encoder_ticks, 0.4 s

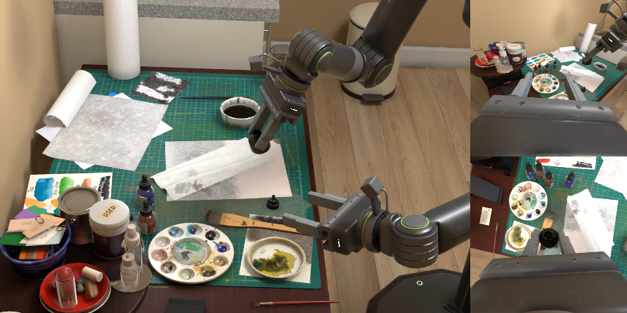R joints 8 15 116 1 -100 -148, 488 -333 212, 39 -22 -89, -48 -88 0, 38. L joints 41 -6 49 75 -69 92, 633 -92 258, 13 -96 -23, -99 -13 -1, 65. Torso joints 845. Camera 1443 523 1118, -58 -56 -60, -71 70 4
2135,2217,3364,2060,911,363,38,2509,1981,2603,2905,1260,3095,65,845

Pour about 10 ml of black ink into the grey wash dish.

2028,2353,3371,2129,900,449,28,2510,1981,2602,2906,1260,3094,65,845
